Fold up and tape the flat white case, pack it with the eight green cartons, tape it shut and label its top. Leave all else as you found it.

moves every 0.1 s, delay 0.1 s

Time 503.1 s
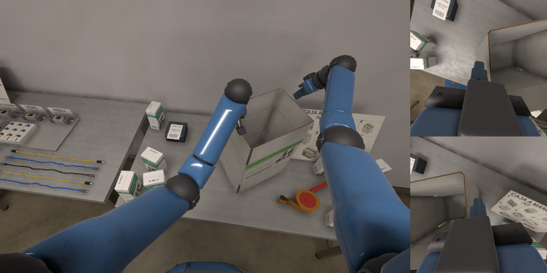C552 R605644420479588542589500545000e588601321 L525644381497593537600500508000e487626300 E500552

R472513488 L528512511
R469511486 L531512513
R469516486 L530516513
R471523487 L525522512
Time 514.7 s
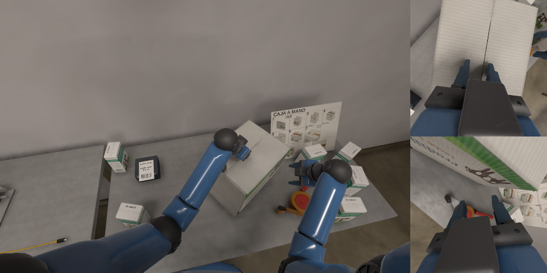C552 R597689345487591539509462592059e564656256 L542668361539584537569500428040e474646279 E500552

R545556504493471472500
R546554504492470472500
R544550503491471472500
R536540502493475477500
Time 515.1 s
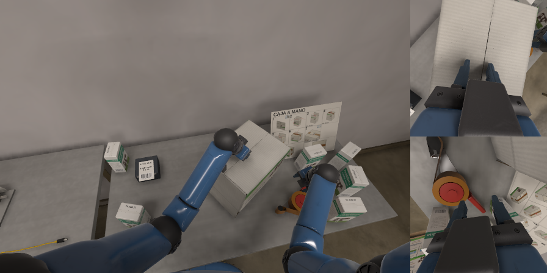C552 R616713347511595528456479587059e568654262 L542668361539585537569500428040e474646279 E500552

R525528502495481484500
R514515501497490491500
hold
hold
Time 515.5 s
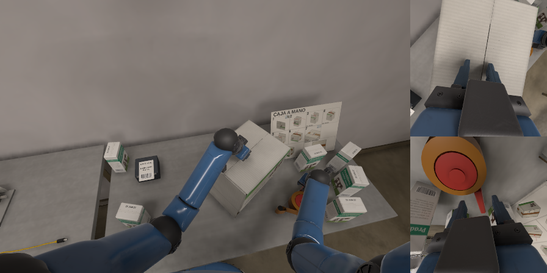C552 R627726347526593526430500572059e571653266 L542668361539585537569500428040e474646279 E500552

hold
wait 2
R501501501
hold
hold
